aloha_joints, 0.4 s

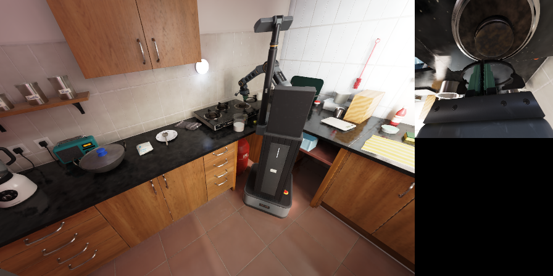R joints -60 37 88 -20 57 103, 365 413 1028, 24 -15 -96, 54 84 0, 6. Torso joints 581. Base. Camera -1222 59 1583, 73 40 -55, 44 -90 -7
[-1.039, 0.643, 1.544, -0.348, 0.995, 1.803, 0.06, 0.581, 0.000, 0.000, 0.000]

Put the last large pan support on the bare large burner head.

[-1.197, 0.761, 1.368, -0.327, 1.090, 1.926, 0.00, 0.581, 0.000, 0.000, 0.000]
